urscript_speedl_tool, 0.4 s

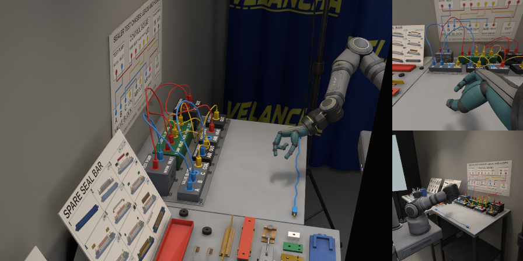R 301 866 1595, -32 70 -64, -89 0 45, 13, tips 13 22 104, 12 57 105, 6 37 62. Base. Camera 969, 2 44 90, 100 -3 0

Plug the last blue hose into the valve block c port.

speedl(in_tool([0.064, -0.123, 0.155, 0.21, -0.03, -0.21]), a=5)
rq_move(215)
set_thumb([0.000, 0.000, 0.000])
set_index([0.000, 0.000, 0.000])
set_middle([0.000, 0.000, 0.000])
set_base([0.000, 0.000, 0.000])
